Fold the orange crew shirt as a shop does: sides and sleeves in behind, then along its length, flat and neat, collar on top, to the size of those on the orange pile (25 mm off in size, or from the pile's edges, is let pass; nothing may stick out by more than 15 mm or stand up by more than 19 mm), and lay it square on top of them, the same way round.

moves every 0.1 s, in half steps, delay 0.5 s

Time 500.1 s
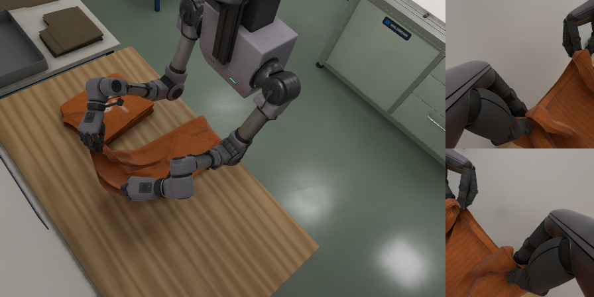C557 R430787423516588455478458412000t515536625i521548625m505548626r489547622l472548609e487788506 L463787385457588521590542511000t515463625i521449626m505449626r489453621l472452609e552788432

hold
hold
hold
hold
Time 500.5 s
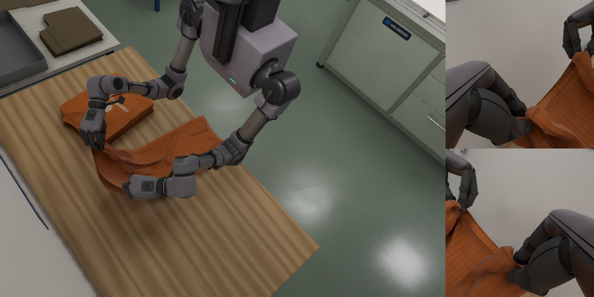C557 R430786423517587454478458412000t515536625i521548625m505548626r489547622l472548609e487788507 L463786386457587522590542510000t515463625i521449626m505449626r489453621l472452609e553788431

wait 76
R508488508496500500500 L508490508500500504500
R516478516492498500500 L518480516500502508500
R524474524490498500500 L526474522502502510500
R528472526488498500500 L528472524502502510500
R530472526488496500500 L530470526502504512500
R526474526490496500500 L528474524502504512500
R522478522492496500500 L524480520500504508500
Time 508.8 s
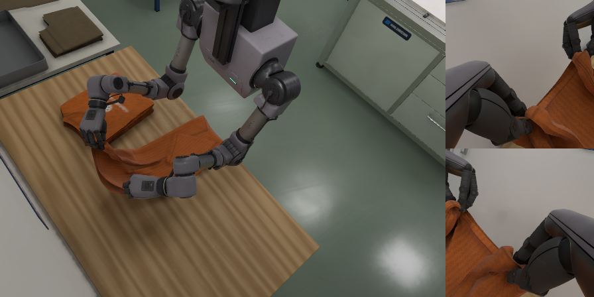C557 R431784424517587453478456413000t515536625i521549625m505548626r489547622l472548609e487789509 L464785387455587522589544510000t515463625i521449626m505449626r489453621l472452609e555789432

R516484514494498500500 L516486516500502506500
R508492506 L508492508
R504498502498500498500
hold
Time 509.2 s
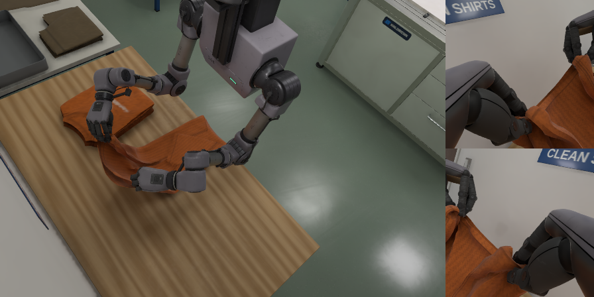C557 R437778429517583446480449416000t515536625i521549625m505548626r489547622l472548609e490791517 L470778392449582524586551509000t515463625i521449626m505449626r489453621l472452609e563791434

hold
hold
hold
R498500500
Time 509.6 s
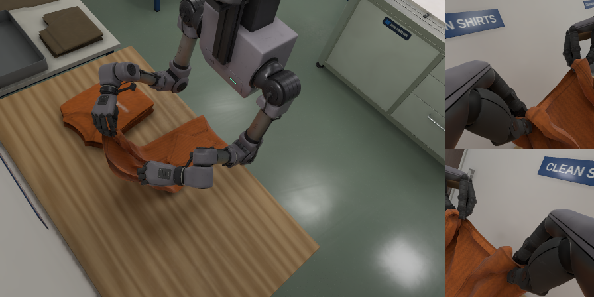C557 R440776432518581443481446418000t515536625i521549625m505548626r489547622l472548609e491792520 L473776395446580525584554508000t515463625i521449626m505449625r489453621l472452609e565791435

L500500498
hold
hold
hold
hold
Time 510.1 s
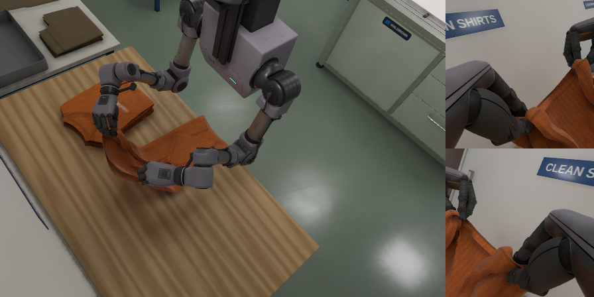C557 R440776432518580443481446418000t515536625i521549625m505548626r489547622l472548609e491791520 L473776395446580525584554508000t515463625i521449626m505449625r489453621l472452609e565791435

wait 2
B494500500
B484500500
B472500500
R504502504 B461499500
B453499500
